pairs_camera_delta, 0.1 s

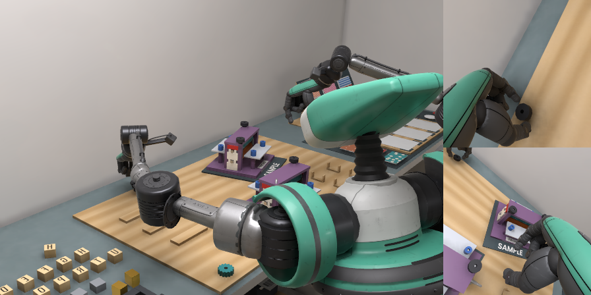R 220 -77 1619, -2 93 37, -80 -24 56, 20, tips 15 22 124, 15 71 125, 7 43 74, -10 40 66, -21 40 59. L -247 109 1657, -2 93 36, 25 36 -90, 22, tips 15 -21 124, 15 -73 126, 7 -44 74, -10 -40 66, -22 -39 60. Base. Camera 1566, 2 -93 -37

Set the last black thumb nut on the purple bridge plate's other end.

R: position x=+0 y=+0 z=+0 grip=-1 thumb thumb_x=+0 thumb_y=+0 thumb_z=+0 index index_x=+0 index_y=+0 index_z=+0 middle middle_x=+0 middle_y=+0 middle_z=+0 little little_x=+0 little_y=+0 little_z=+0 | L: position x=+1 y=+7 z=+3 rotation rx=+0.1 ry=+0.0 rz=+0.0 grip=-6 thumb thumb_x=+0 thumb_y=-4 thumb_z=+0 index index_x=+0 index_y=+6 index_z=+0 middle middle_x=+0 middle_y=+0 middle_z=+0 ring ring_x=+0 ring_y=+0 ring_z=+0 little little_x=+1 little_y=+0 little_z=-1 | base forward=+0 left=+0 turn_left=+0.0
